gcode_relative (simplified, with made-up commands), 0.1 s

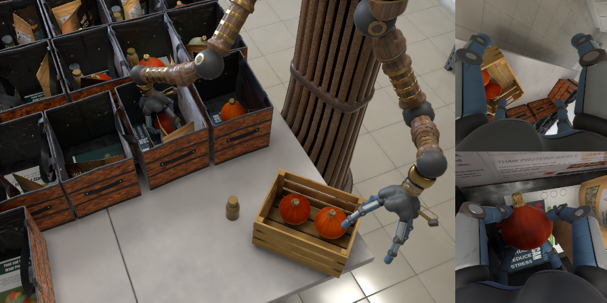R 499 -413 67, -12 29 -95, 93 36 -1, 92, tips 0 -63 178, 53 1 177, 0 49 176, -60 4 178. L 402 640 415, 54 -3 -84, 50 82 29, 195, tips 0 110 179, 110 0 179, 0 -110 179, -110 0 179. Camera 1239 923 1793, -39 -47 -79, -77 64 1

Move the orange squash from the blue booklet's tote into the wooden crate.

T1 G91 G1 X0.4 Y-1.7 Z4.1 A-1.0 B0.0 C0.5 S77.4
T1 M100 (middle) 0.7 0.9 0.8
T1 M100 (ring) -0.1 -1.2 0.0
